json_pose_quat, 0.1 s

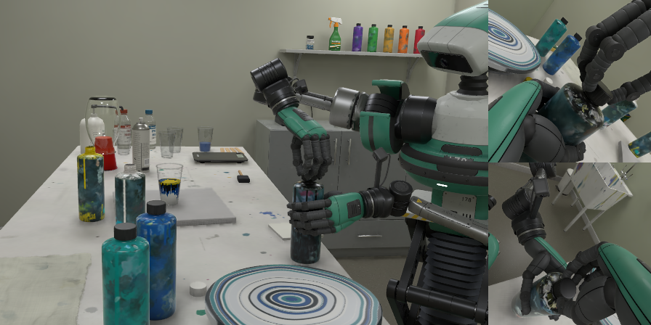R 408 -244 197, -1 -1 -100, 14 99 -1, 25, tips 15 28 124, 22 69 125, 4 68 125, -12 63 122, -28 66 110. L 410 -266 120, 13 -98 -17, -99 -13 1, 39, tips 15 -19 123, 21 -72 124, 4 -72 125, -12 -76 121, -28 -82 109. Camera 1379 197 433, -83 -52 -20, -53 85 3
{"right": {"position": [0.408, -0.244, 0.197], "rotation": [0.003, -0.068, -0.998, 0.003], "gripper": 0.025, "thumb": [0.015, 0.028, 0.124], "index": [0.022, 0.069, 0.125], "middle": [0.004, 0.068, 0.125], "ring": [-0.012, 0.063, 0.122], "little": [-0.028, 0.066, 0.110]}, "left": {"position": [0.410, -0.266, 0.120], "rotation": [0.426, 0.577, -0.502, 0.483], "gripper": 0.039, "thumb": [0.015, -0.019, 0.123], "index": [0.021, -0.072, 0.124], "middle": [0.004, -0.072, 0.125], "ring": [-0.012, -0.076, 0.121], "little": [-0.028, -0.082, 0.109]}}

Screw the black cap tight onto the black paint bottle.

{"right": {"rotation": [0.004, -0.176, -0.984, 0.003], "gripper": 0.010, "thumb": [0.016, 0.040, 0.121], "index": [0.021, 0.060, 0.123], "middle": [0.004, 0.065, 0.125]}, "left": {"position": [0.411, -0.266, 0.119], "gripper": 0.024, "thumb": [0.015, -0.054, 0.114], "index": [0.020, -0.053, 0.120], "middle": [0.004, -0.064, 0.122], "ring": [-0.012, -0.068, 0.120], "little": [-0.028, -0.079, 0.109]}}
